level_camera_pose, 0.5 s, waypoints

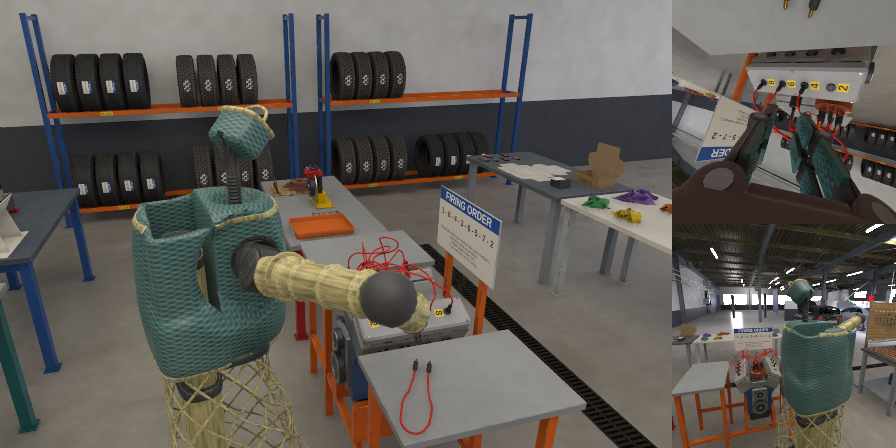R 270 898 1436, 22 46 86, -97 1 25, 28. Base. Camera 1128, 0 37 93, 100 1 0
R567725609522546586403501525028 B500500500

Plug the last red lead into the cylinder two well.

R568772610521546586403500524028
